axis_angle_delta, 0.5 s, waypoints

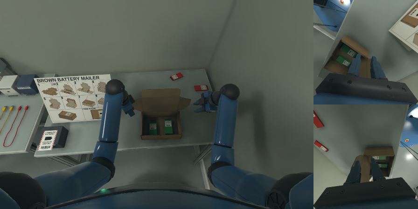R 530 -217 196, 23 37 -90, -97 -2 -26, 31. L 514 144 181, 7 -13 -99, 85 53 -1, 31. Base. Head 0 57. Camera 100 0 896, 54 0 -84, 0 -100 0

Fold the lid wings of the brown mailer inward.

right position: 2.7 -0.7 0.1; rotation: -0.39 -0.73 -0.56 0.1
left position: 2.0 3.1 1.0; rotation: -0.20 -0.50 -0.84 20.9
base: 0.0 0.0 0.0
head: 0.1 0.0
